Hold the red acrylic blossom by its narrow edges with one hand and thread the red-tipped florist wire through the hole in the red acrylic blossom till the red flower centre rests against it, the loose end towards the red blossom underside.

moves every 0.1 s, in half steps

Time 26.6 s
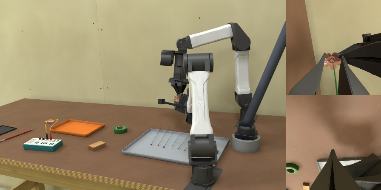C514 R537593596486597480592506462000 L533585585493499600535406502027

R493498486474478515500 L500488482
R494498485478478513500 L500492479
R494498485484480510500 L499492473
R495498488488482508500 L498490472
L496490468499500502500
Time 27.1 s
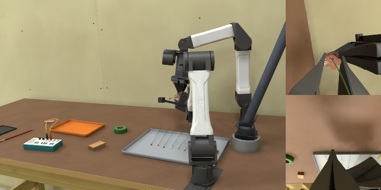C514 R537593595483593468595507470000 L533582581492500600535406503027

R495498493496492505500 L491488467
R495500493500496503500 L490490465497500500500
R492500494502500501500 L490488463498500496500
R486502488502504501500 L485494459493496486500
R479504482503506500500 L476502454488492474500
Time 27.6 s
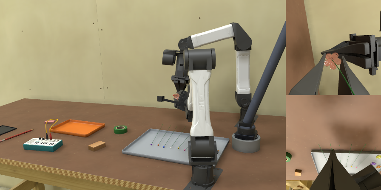C514 R536593594483593467596508473000 L531579574491500600534406503027

R469506474501508498500 L466510448484486460500
R462508468503510497500 L455522441478482448500
R457512464501510496500 L449536436472480437500
R457514458501510496500 L447548432467478428500
R454520456502510494500 L447560427462478421500
